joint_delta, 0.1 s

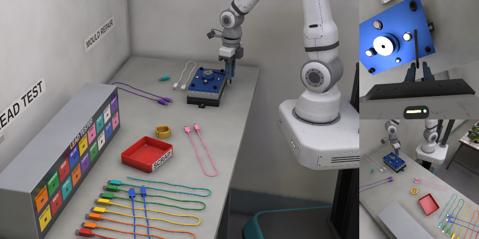R joints 44 9 133 0 38 -7, 318 -246 72, -1 1 -100, -59 -80 0, 18. Torso joints 427. Camera 700 1520 881, -9 -87 -49, -99 11 -1

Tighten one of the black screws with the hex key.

R500511499500490500500
